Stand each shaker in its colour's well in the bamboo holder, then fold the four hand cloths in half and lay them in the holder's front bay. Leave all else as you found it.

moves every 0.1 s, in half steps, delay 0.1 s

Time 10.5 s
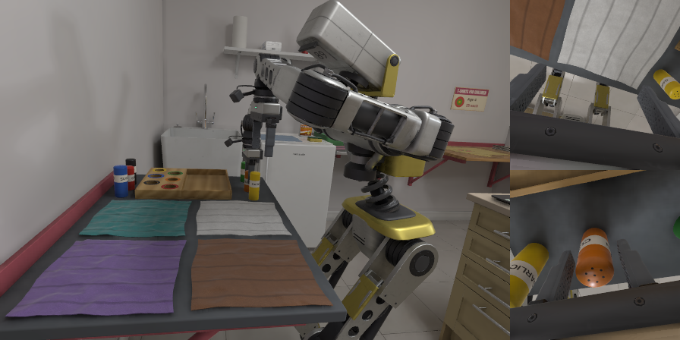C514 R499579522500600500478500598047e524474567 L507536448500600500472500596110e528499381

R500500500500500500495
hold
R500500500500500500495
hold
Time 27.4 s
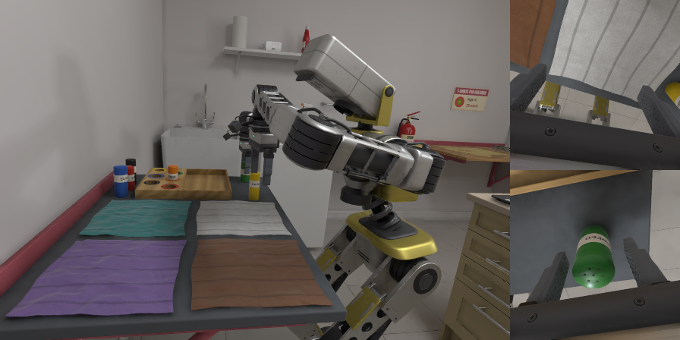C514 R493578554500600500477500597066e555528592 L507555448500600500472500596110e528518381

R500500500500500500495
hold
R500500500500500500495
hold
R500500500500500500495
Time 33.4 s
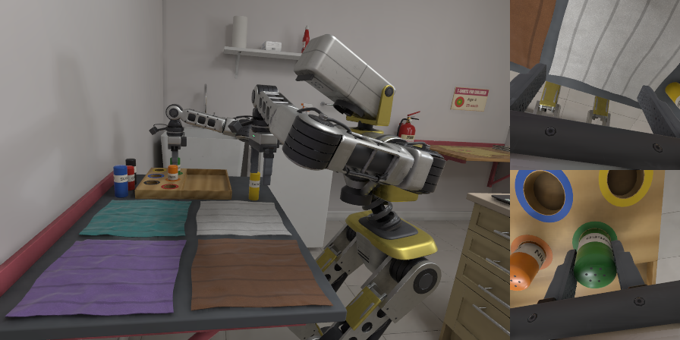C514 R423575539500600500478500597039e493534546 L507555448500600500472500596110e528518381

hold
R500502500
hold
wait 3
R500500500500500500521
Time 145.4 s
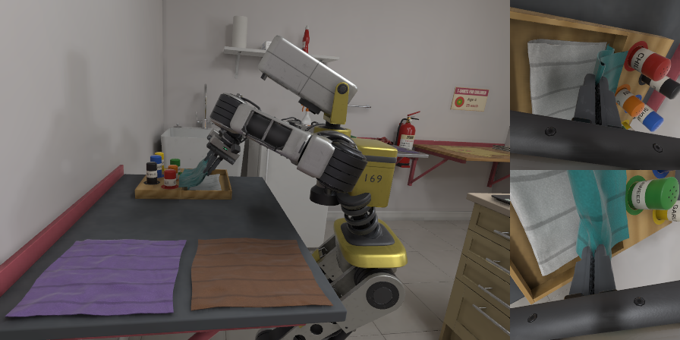C514 R452571553446583490418445486002e546535591 L460571505445583491418445486003e486511439

R502502500
hold
hold
hold
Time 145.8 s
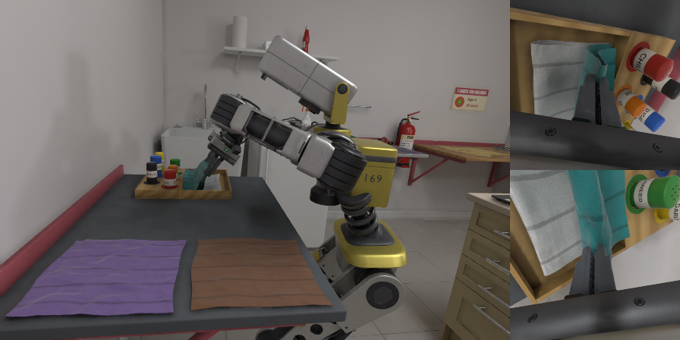C514 R452571553445583491418444486002e546535591 L461571505445583491418445486003e486511439

hold
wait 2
R502502500 L502504500498500502500
R504504500500500502500 L506506499
R508508499 L510510501
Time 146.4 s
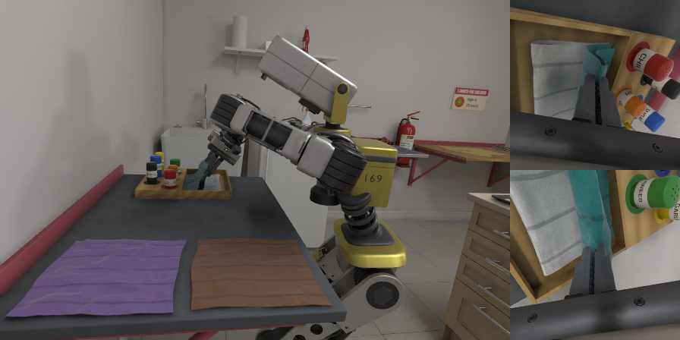C514 R453571553445583491418444486002e547535591 L461571505445583491418444486003e486512440

R514510501500500502500 L514514501500500502500
R516514503498500504500 L518516502500500504500
R518518502498500504500 L520518502498500504500
R520518502498502504500 L520518502498500504500
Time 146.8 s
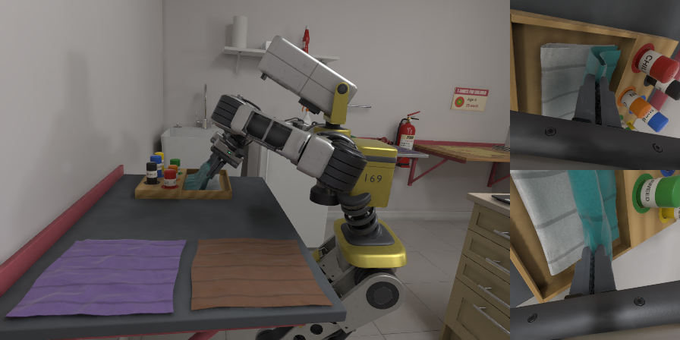C514 R456574553443581490420442486002e552535592 L464574505443582491420442486003e487512441

R520516502500502504500 L518518502
R518516502500500504500 L520518502498500502500
R516516503 L520518502498500502500
R516514503498500502500 L516516503498500504500
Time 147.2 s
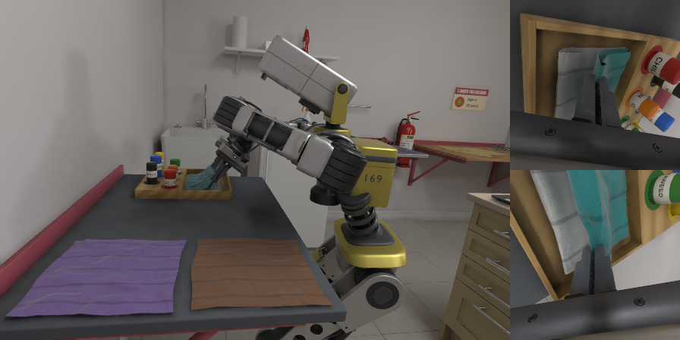C514 R459577554441580490421440486002e556535592 L467577506441580490421440487003e487513443

R514512501 L514514501
R510508501500500502500 L512510501
R506506499 L508508499
hold
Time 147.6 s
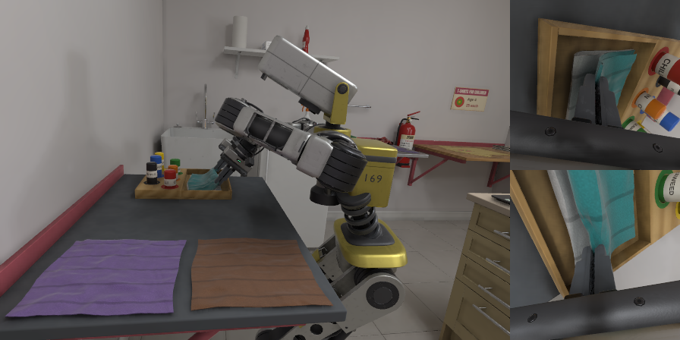C514 R462579554440579490422439486002e560534592 L470579506439579490422439487003e488514445

R500502500
hold
hold
R500500500500502500510 L500502500498500500508
R500500500500502500508
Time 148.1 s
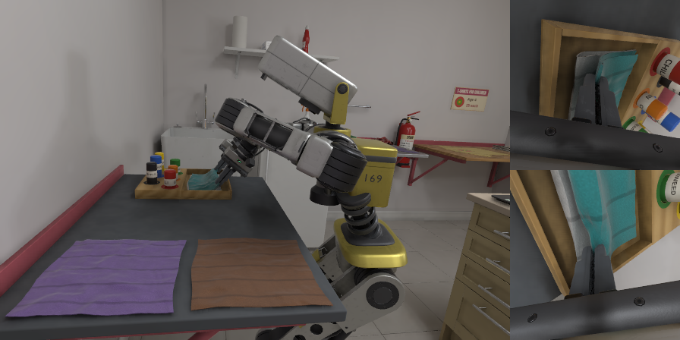C514 R463580554440579490422439486002e560534592 L471580506439579490422439487003e488514445

L500502500500500500500
hold
R500500498498500500512 L500502500500500500511
R500500498
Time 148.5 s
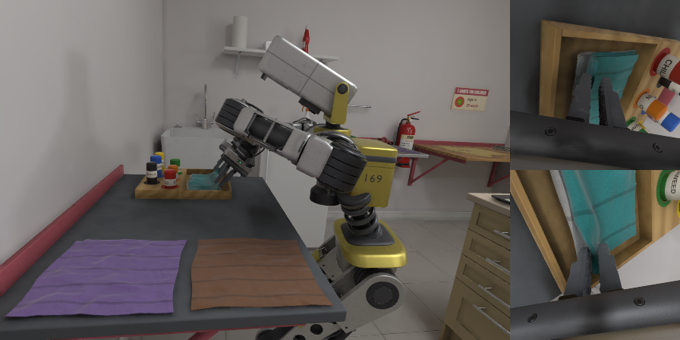C514 R462580554439579490422439487010e560534592 L471580506439579490422439487022e488514445

R500500500500500500500
hold
L502498500
R504496500 L504494502
R506492499500500498500 L506490501500500498500
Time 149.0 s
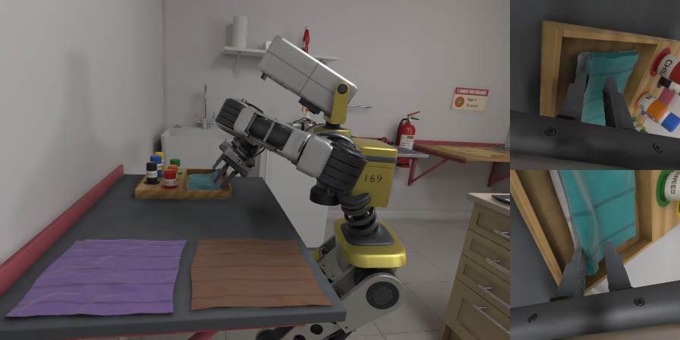C514 R463580554439579490422438487022e560534592 L471580506439579490422439487022e488514445

R510484501502500496500 L510486501502500496500
R512480503501500494500 L512480503501500494500
R514476503501500494500 L514476503501500494500
R512474503501500492504 L512474503501500492505
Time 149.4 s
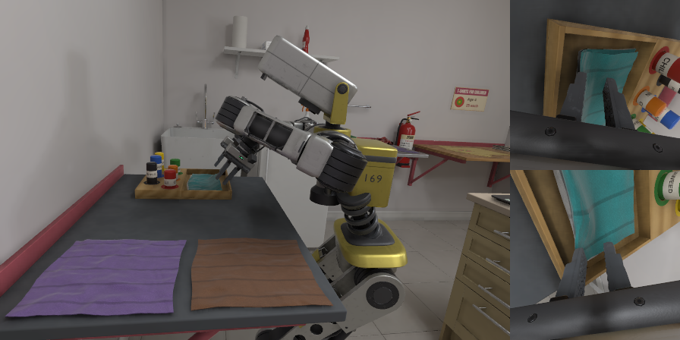C514 R465575555442581491420442486022e562533592 L473576507442581490420442487022e489512444

R506468501503500484500 L506468499503500484500
R498460500504500478505 L500460498504500478505
R494454499504500474500 L494454497504500474500
R492452497504500472510 L494452495506500471509
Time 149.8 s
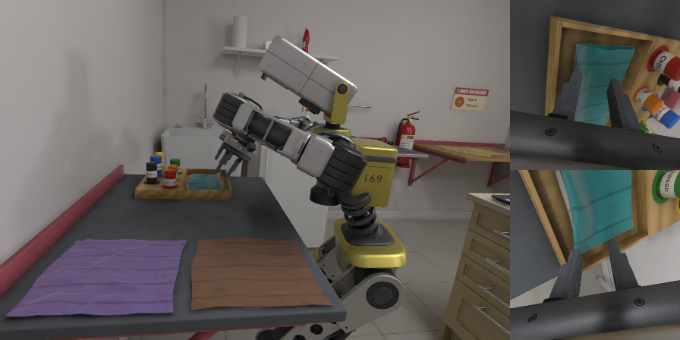C514 R466569555453588492413452485032e556534592 L474569507453588492413452486032e487511441

R489452489505500469500e413484487 L491452489505500469500e491498483
R488454481505500469505e410478480 L488454481505500469505e487494469
R490458481506500473500 L488462481504500474500
R493474485502500480500 L491472485502500482500
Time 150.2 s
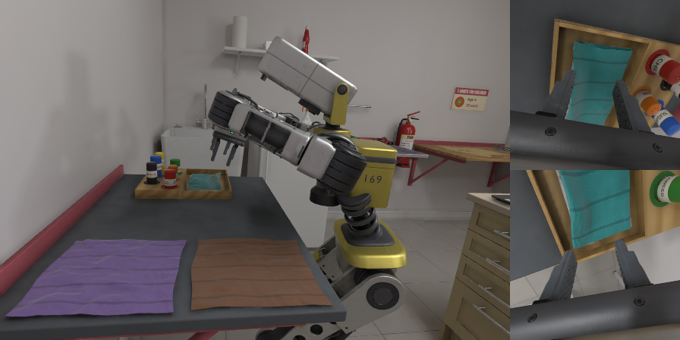C514 R464558552473596495405472484047e539531590 L472558504473596496405473484046e485509435

R495488492501500490500 L495488492501500490500
hold
hold
L500500500
R500500498 L500500498
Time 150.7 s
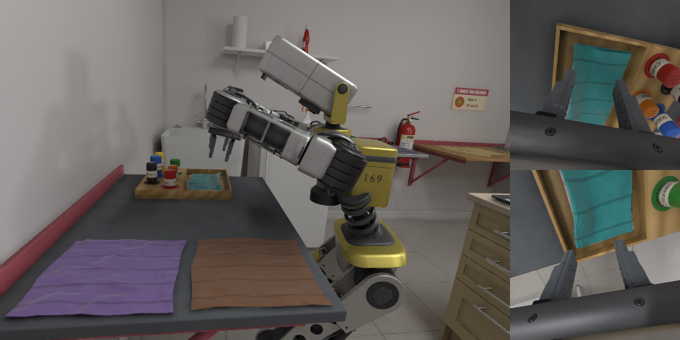C514 R463556551480598496404479484047e531529587 L471556502480598497403480484046e484509432

R501500490 L501500488
R502500476500500498500 L502500474500500498500
R504500453500500496500 L504502453502500496500
R506502433499500494500 L507502435502500496500
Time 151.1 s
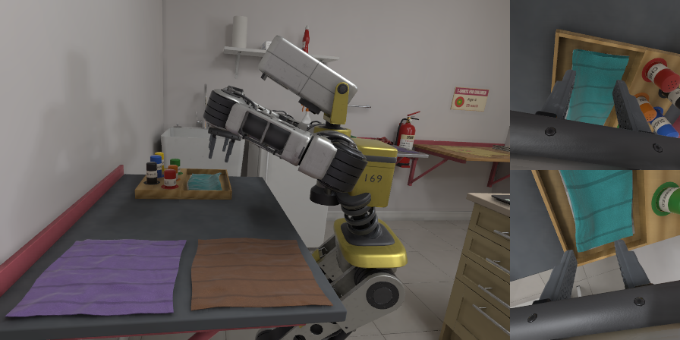C514 R463556545481598496403481484047e529529586 L472556497481598497403481484046e482509427

R509502415499500494500 L509502417501500494500
R510502405499500492500 L510502405499500492500
R511502399499500492500e441488463 L510502399499500492500
R511502399499502492500e438484455 L509502399501500492500
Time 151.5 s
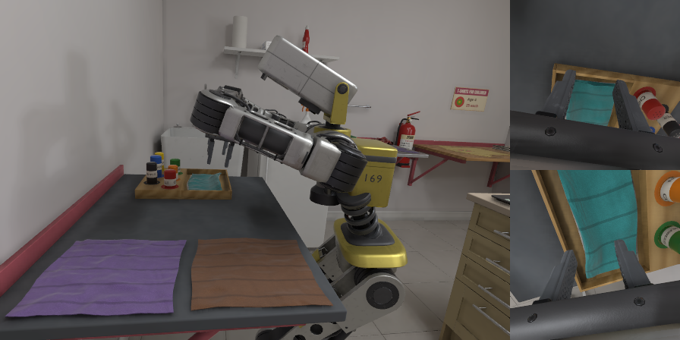C514 R465556528486599496402485484047e520528581 L473556480485599498403485484046e479510412

R512502401499502492500e437486449 L509502399501502492500
R512504401499500492500e439488445 L509502399499502492500
R512504401499500492500e441488439 L512504401499500492500
R516504400498500494500e447490438 L516506400499500492500
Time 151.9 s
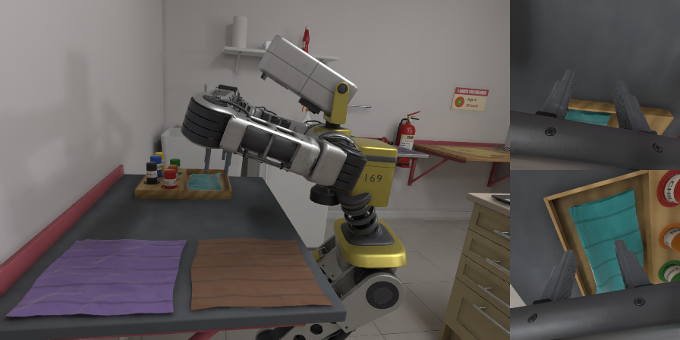C514 R468557507491600496402491484047e507525571 L475557458490600499402490485046e480512390

R518508400497500494500e450494436 L518508400499500494500
R520510402498500496500e454496434 L520508402500500496500
R522510402498500496500e458494429 L522510404500500496500
R524510404498500496500e464492429 L524512404500500496500
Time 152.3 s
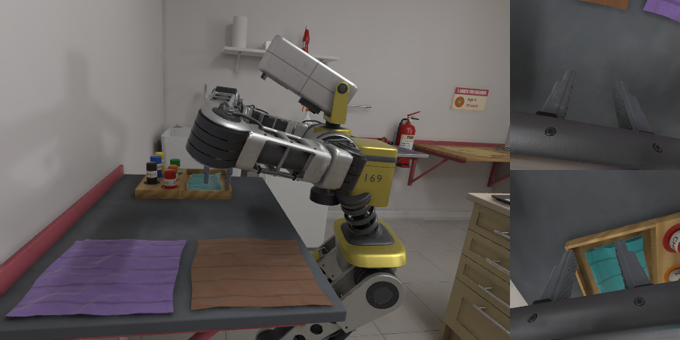C514 R472559483495600495401495485047e494523553 L480559434494600499401494485046e490518364

R526512403498500496500 L524512402500500496500
R526512403498500496500 L524510402500502496500
R524510402 L524510402500502496500
R524512402498500496500 L524512404500500496500
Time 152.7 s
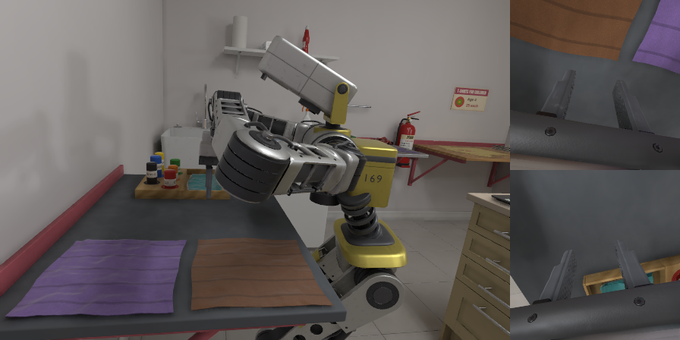C514 R478561462498600494401497485047e487522535 L485561413497600500401497486046e507524346

R526512403 L524512404500500496500
R526512405496500498500 L524512404500500496500
R528514409496500498500 L528514407
R531516413 L531516413
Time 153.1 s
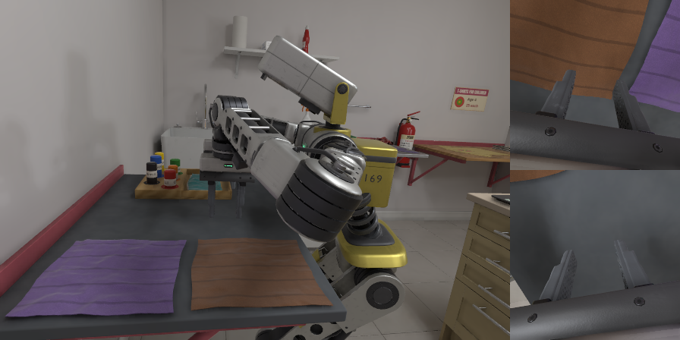C514 R484564441500600492401499485047e485523517 L491564393499600500401499485046e529530335

R535518421498500498500e506498427 L535518421500500498500
R540522428 L542522428
R545526438 L545524436
R545528444e507506469 L545528444e595522504
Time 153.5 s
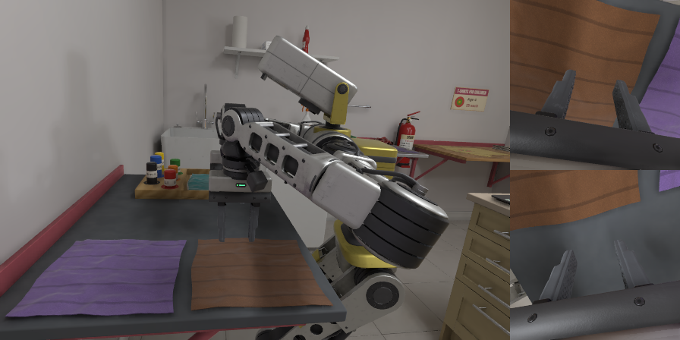C514 R491568427501600492401500485047e486523505 L498568378500600500401500485046e547533332

R542532454e510510455 L542532454
R539534463 L539536465
R534538473 L532538475
R525540486 L525540484
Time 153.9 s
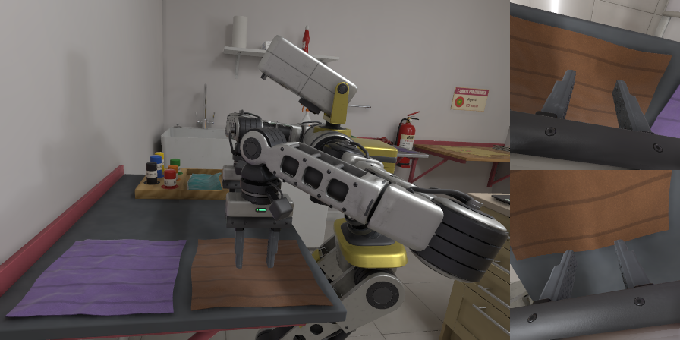C514 R501576417501600491401500485047e489526493 L508576369500600500401500486046e569538335

R515538493 L515536493
R508532497 L508530497
R504522500 L502522500
R500514500 L500514500
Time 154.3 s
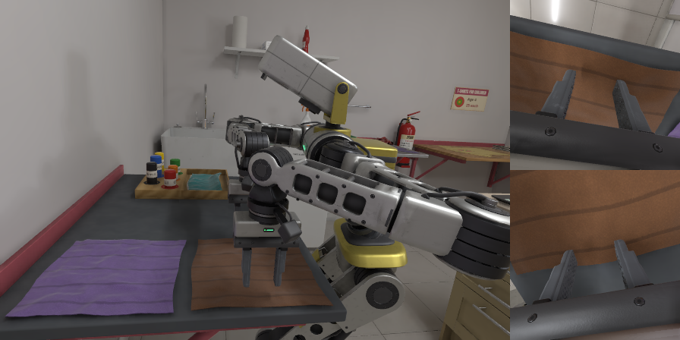C514 R503583416501600491401500485047e489529492 L510582368500600500401500486046e574538337

L500508500
hold
R500500500
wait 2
R500504500 L500504500
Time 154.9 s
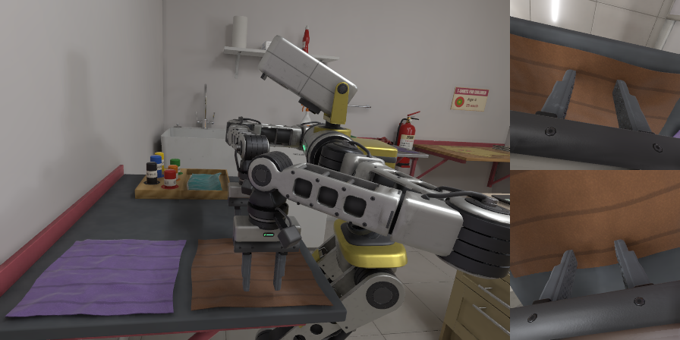C514 R503584416501600491401500485047e489530492 L510584368500600500401500485046e575538337

R500510500 L500508498
R502514500500502500500 L500514498
R502516500 L498516500500502500500
R500516500 L500516500
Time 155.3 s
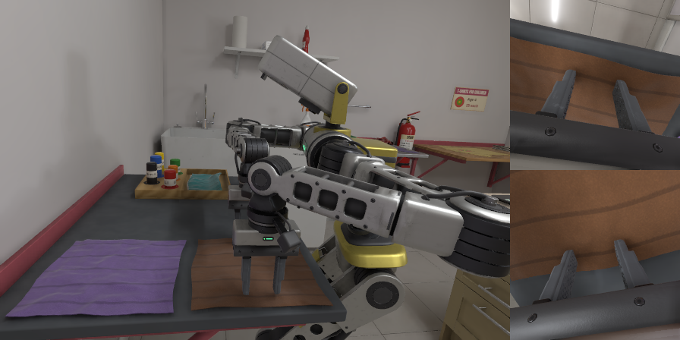C514 R503586416501600491401500486047e489531492 L510586367500600500401500486046e575538337

R500512500 L500512500
R500508500 L500510500
R500508500 L500508500
R500506500 L500506500
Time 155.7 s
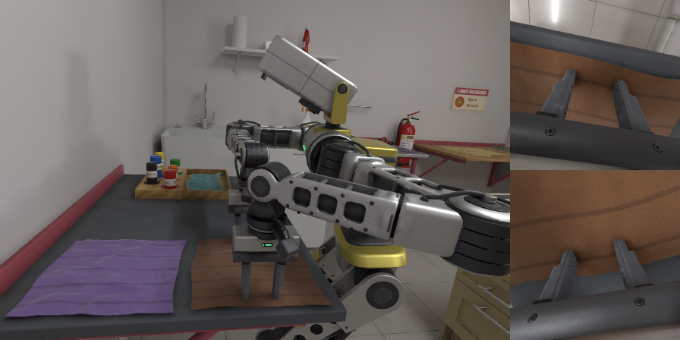C514 R503588416501600491401500486047e489532492 L510589368500600500401500486046e575537337

R500504500 L500504500
L500504500
hold
hold
R500506500500500500494 L500504500500500500494
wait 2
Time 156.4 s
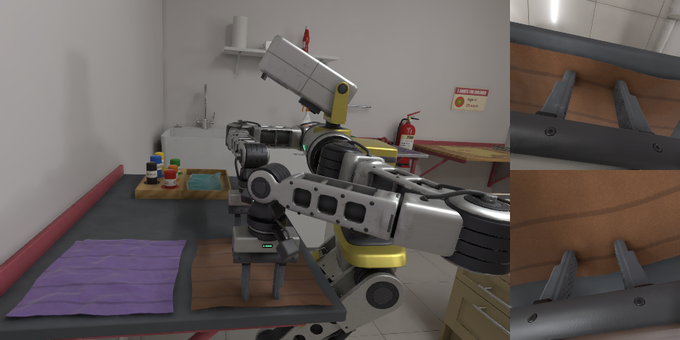C514 R503589416501600491401500486042e489533492 L510589368500600500401500486041e575537337

hold
R498504500502500500494 L500504500500500500495
hold
R500506500500500500500
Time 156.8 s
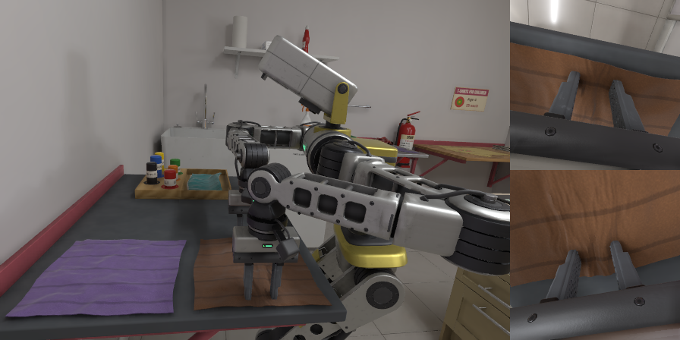C514 R503589416501600492401500486036e489533492 L510589368500600499401500486036e575537337

hold
R500504500500500500494 L498504500502500500494
hold
hold
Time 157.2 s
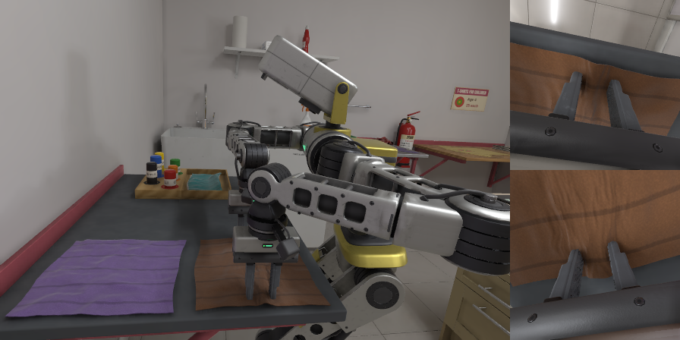C514 R503589416501600491401500486031e489533492 L510589368500600500401500486031e575537337

hold
R498506500500500500494 L500504500500500500494
hold
hold
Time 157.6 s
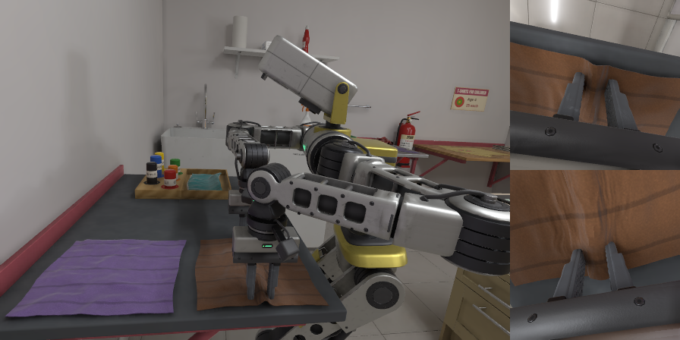C514 R503589416501600491401500486026e489533492 L510589368500600500401500486026e575537337

hold
R498504500500500500495 L500504500500500500495
hold
hold
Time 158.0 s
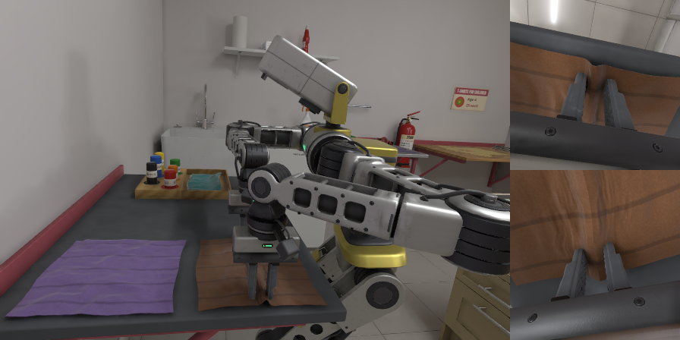C514 R503589416501600491401500486021e489533492 L510589368500600499401500487021e575537337

hold
R498506500500500500494 L500504500502500500494
hold
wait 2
R500504500500500500494 L500504500500498498494
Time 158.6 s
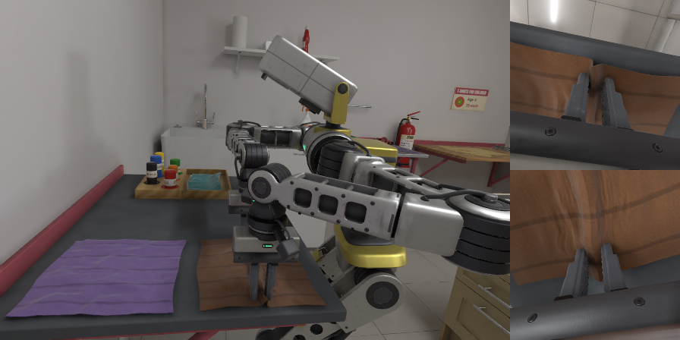C514 R503589416501600491401500486016e489533492 L510589368500600500401500487016e575537337

hold
L500504500500500500500
hold
R498506500502500500495 L500504500500500500495
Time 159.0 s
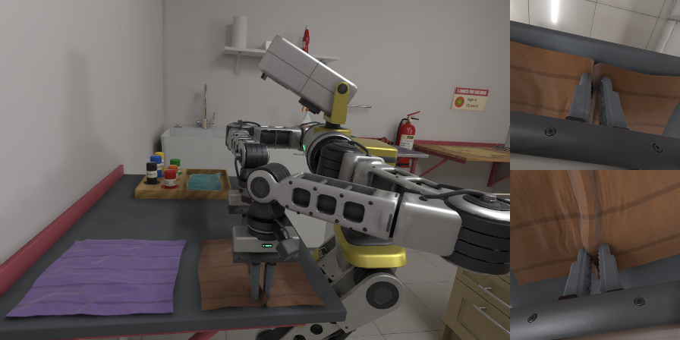C514 R503589416501600491401500486011e489533492 L510589368500600500401500486011e575537337

R498506500502500500495 L500504500500500500495
hold
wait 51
R500500500 L500500498
R500494500 L498494498
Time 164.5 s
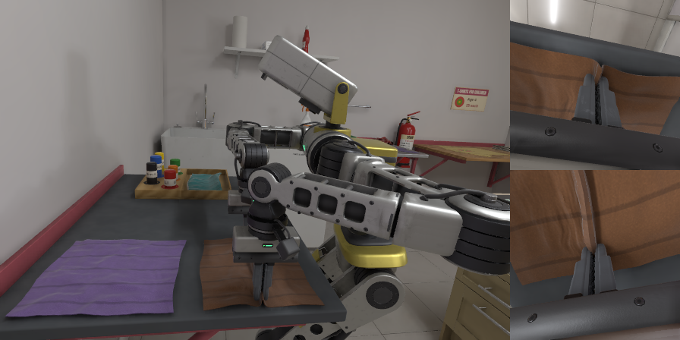C514 R503589416501600491401500486003e489533492 L510589368500600499401500486003e575537337

R500484500 L498482500
R498474500 L498472500
R498468500 L498466500e494508497
R496462500e500476502 L498462498e490508497
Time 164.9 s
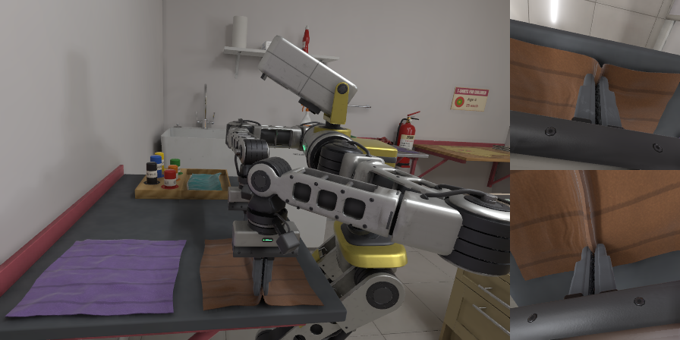C514 R503586416501600492401500486003e489531492 L510586368500600499401500486003e575537337

R494458501 L496460500
R494456501 L494456501
R492454501 L492454501e481486492
R488450501e502486500 L488450501e475476492
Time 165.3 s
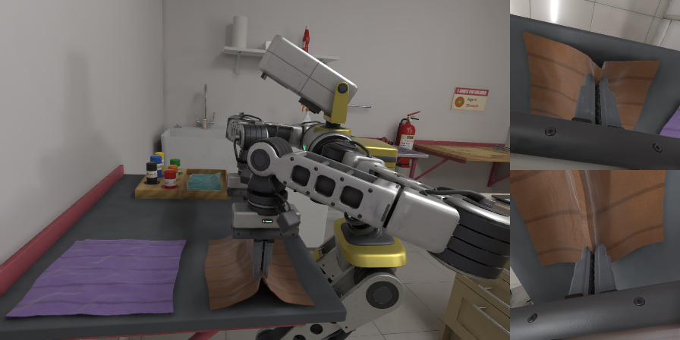C514 R502577416501600492401500486003e489526492 L509577368500600500401500486003e572538336

R486448503e503474506 L486448503e469474491
R482448506e502476504 L482448506e463480491
R477450514e501472512 L477450514e451488488
R470454523500500502500 L470454521
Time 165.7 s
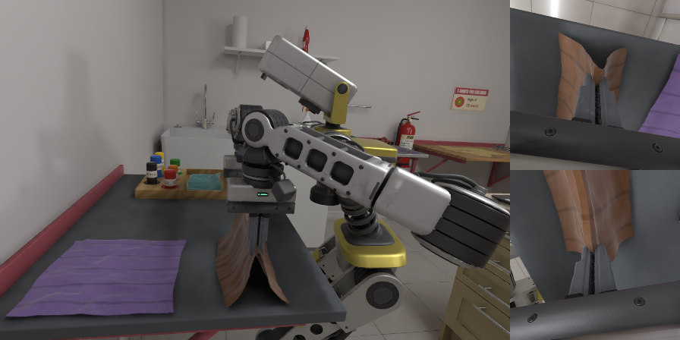C514 R499566417501600491401500486003e490522492 L506565368500600500401500486003e565533334

R463458531498500504500 L463460531500500502500
R457464538 L457464540500500504500
R452468544500500504500 L454468546500498504500
R450470548500500504500 L452470548500498504500
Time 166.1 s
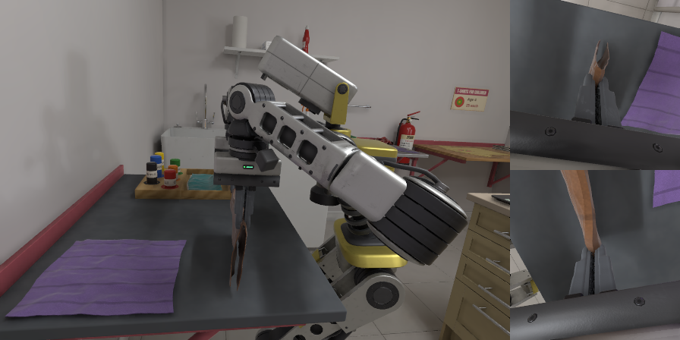C514 R491556423499600491401498486003e489517499 L498556375498600500401498486003e549532332

R454472552500498504500 L454474550498500504500e411490516
R457476556500498504500 L456476554498500504500e417480521
R459482562501500506500 L459482562499498506500
R460488570499500506500 L462488569499500506500
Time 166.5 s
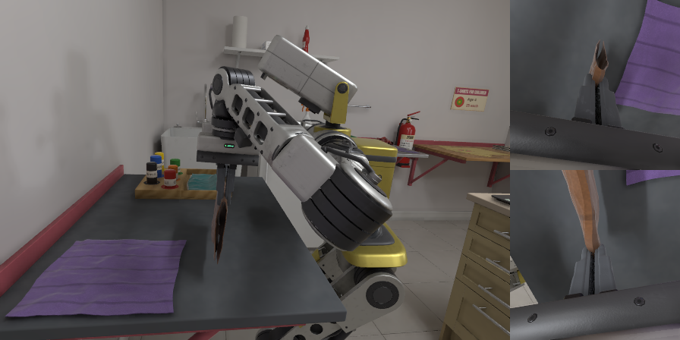C514 R481550434497600491401495485003e487515509 L488550386496600499401495485003e529529335

R462492577499500506500 L464492577501500506500
R465496581501500506500 L467496583501500506500e427472540
R467498583501500506500 L467498585501500506500e436458546
R467498583501500506500 L467498583499500506500e444446549
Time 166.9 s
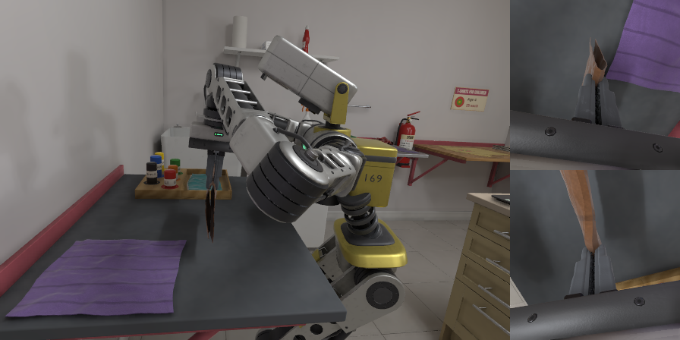C514 R473548450492599490402490485003e486516524 L480548402491600498402491485003e512524343

R467498583499498506500 L469498583499500508500e444454555
R467498583499498506500 L469496583501498508500e443468559
R467498583501500506500 L467498583501498506500e443476565
R467498583501500506500 L467498583501500506500
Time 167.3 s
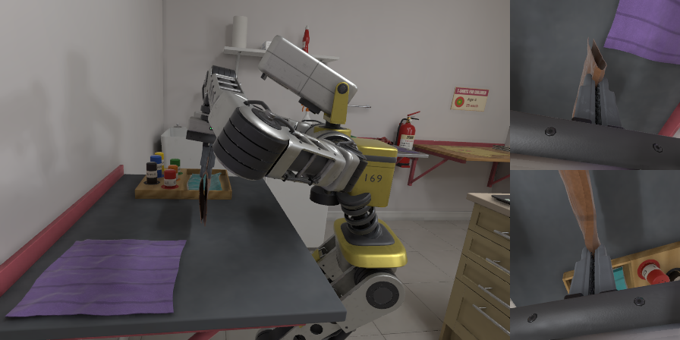C514 R466548468487599489402486484003e489519540 L474548420486599497402486484003e499515355

R467498583501500506500 L467496583501500508500
R467496583501500506500 L469498583499500506500
R469498583499500506500e531506558 L469500581499500506500
R471500583499500506500 L471498581501500506500
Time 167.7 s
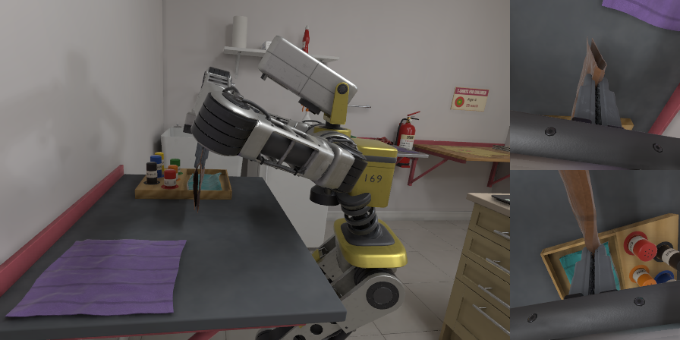C514 R459547486483598489403481484003e494521553 L466547438482598496403482484003e489510371

R473500581501500506500 L475498580501500506500
R475500578501500506500 L475500578499500508500
R477500578499500506500 L477500578
R479500578499500506500 L479500578501500506500
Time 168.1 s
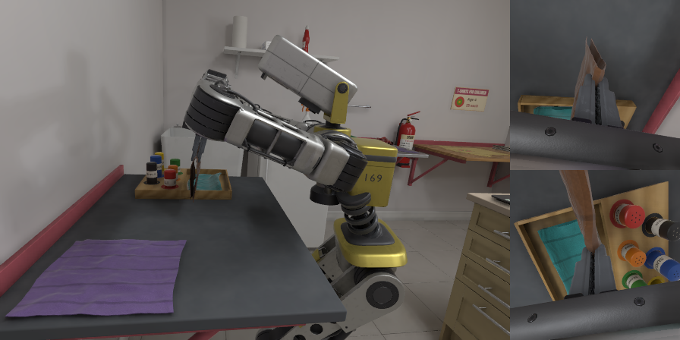C514 R453547504479597488404477484003e501524565 L460547455478597496404477484003e482508388

R476500576501500506500 L478502576501500508500
R476500576501500506500 L478502576501500508500
R479500578499500506500 L478500576499500506500
R479502578499500506500 L479500578499500506500
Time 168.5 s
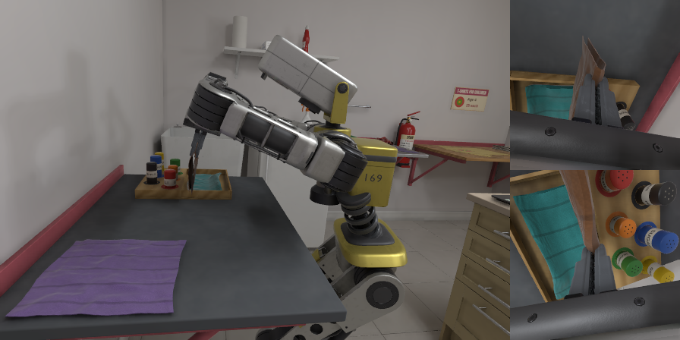C514 R447547522474596487405472484003e510527574 L455547474473596495405473484003e480506409

R478502576501500506500e532502525 L478500576501500506500
R478502572501500506500 L478502572501500506500
R480502566499500506500 L479504564499500508500
R481506558499500506500 L481506558499500508500
